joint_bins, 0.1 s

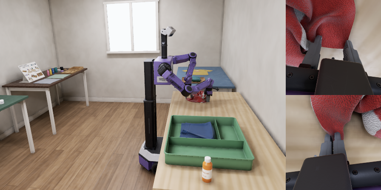R joints 46 12 122 79 -93 -114 -106, 505 -6 18, -3 13 -99, -26 96 13, 7. L joints 102 26 48 130 -91 -66 48, 306 87 23, 5 1 -100, -97 -23 -5, 46. Torso joints 775. Base. Camera 307 -2420 831, -19 93 -30, 98 19 -4

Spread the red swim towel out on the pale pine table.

128 128 128 128 128 128 128 19 127 127 128 128 126 128 130 125 128 128 128 128
